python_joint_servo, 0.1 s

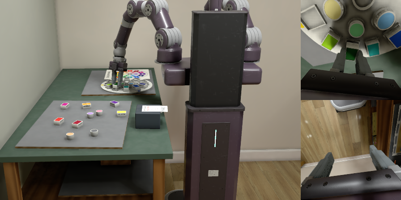R joints -24 36 24 98 0 22 24, 412 -35 77, 0 0 -100, 0 100 0, 94. L joints 34 35 45 67 -18 40 131, 376 456 56, -19 11 -98, -50 -87 -1, 28. Torso joints 738. Base. Camera -1643 347 637, 95 -4 -32, -4 -100 0
right.servo_j([-0.410, 0.626, 0.426, 1.703, -0.001, 0.387, 0.411])
right.gripper.move(0.094)
left.servo_j([0.593, 0.615, 0.782, 1.171, -0.320, 0.691, 2.287])
left.gripper.move(0.028)
torso.move(0.738)
base.move(0.000, 0.000, 0.000)

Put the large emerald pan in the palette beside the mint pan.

left.servo_j([0.592, 0.619, 0.785, 1.169, -0.327, 0.683, 2.290])
left.gripper.move(0.024)
